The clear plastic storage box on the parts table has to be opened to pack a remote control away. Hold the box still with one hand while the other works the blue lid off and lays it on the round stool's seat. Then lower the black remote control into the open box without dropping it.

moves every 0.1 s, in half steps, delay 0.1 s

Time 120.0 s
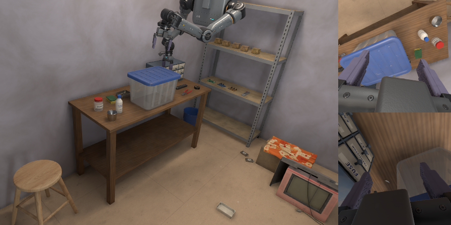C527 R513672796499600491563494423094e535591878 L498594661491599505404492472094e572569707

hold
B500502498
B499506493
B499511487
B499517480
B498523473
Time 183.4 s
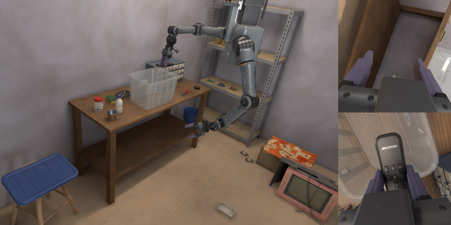C527 R504652760481597487443500582045e571577817 L565744649415547524455412513080e649646603

R453498410500510500500e439482422 Le501502496
R453496413499508501500e448494422
R459500421499506501500e455500426
R467502437500506500500
R478500456
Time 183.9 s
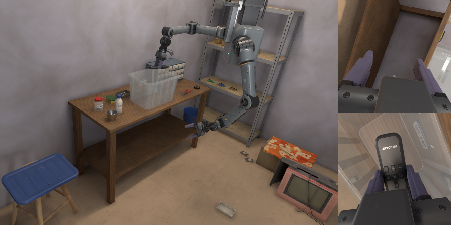C527 R491652737480597488449500586045e555573796 L565744649415547524455412513080e649646602

R488498475500502500500
R496500490
hold
R500500500
hold
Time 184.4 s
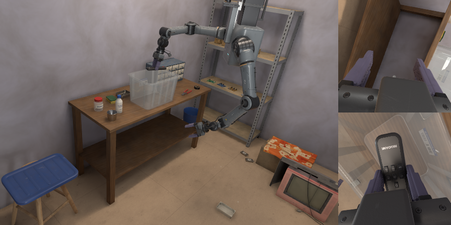C527 R488652730480597488451500587045e552574789 L565744649415547524455412513080e649646602

hold
R500508500
R499520499
R499538499
R499554499
R497574500
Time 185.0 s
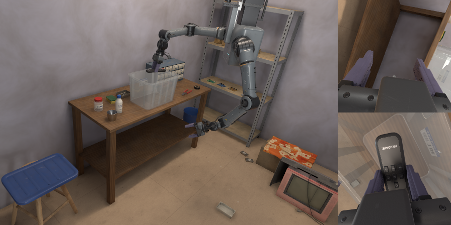C527 R488658730480597488451500587045e552576788 L565744649415547524455412513080e649646602

R496584499
R497590497e501542482
R497590497e501540479
R496590499e501546473
R496592499e504548470
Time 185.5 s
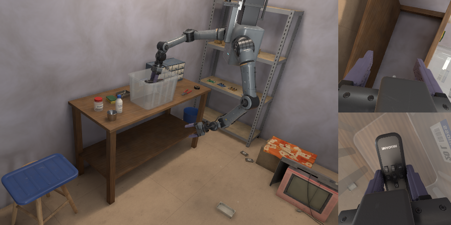C527 R487682729480597489451500587045e552587784 L565744649415547524455412513080e649646602

R497592497e505546466
R497590497e507548462
R497588497e508550455
R497584497e509546450
R497572497
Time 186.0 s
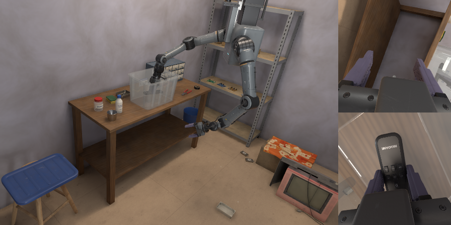C527 R486707729480597488451500587045e554601773 L565744650415547524455412513080e649646602

R497558500
R499542501
R500530500
R500520500
R500514500
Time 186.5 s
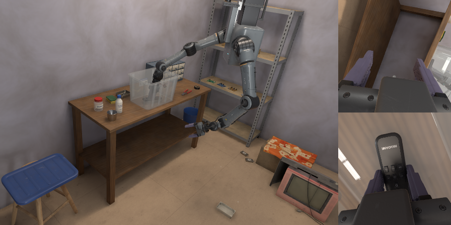C527 R485720728480597488451500587045e556610760 L565744649415547524455412513080e649646602

R500510500
R500506500
hold
hold
hold
R500502500500500500523
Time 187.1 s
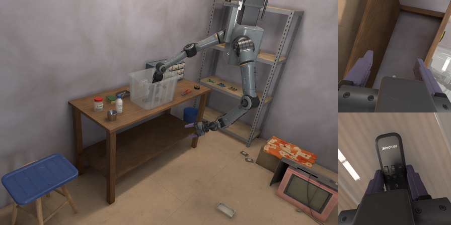C527 R485722728480597489451500587045e557612757 L565744649415547524455412513080e649646602

hold
hold
hold
hold
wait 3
R500494500
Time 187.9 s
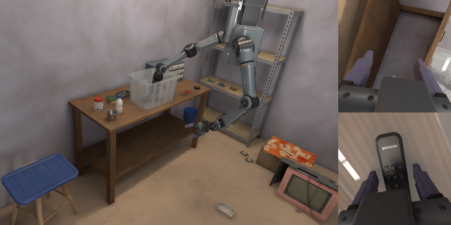C527 R485723728480597489451500587068e557612757 L565744649415547524455412513080e649646602

R500484500
R501464501
R503442503
R501424504
R503410503e487446562
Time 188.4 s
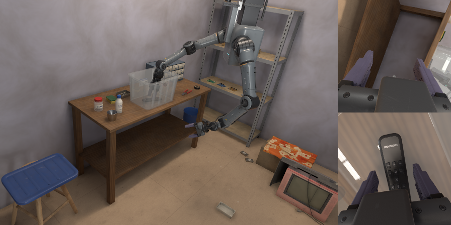C527 R486715729479597489451500587068e555607766 L565744649415547524455412513080e649646602

R504404501e490442557
R506404503e492446548
R506404503e496448541
R507404501e499452535
R513404501e499454533
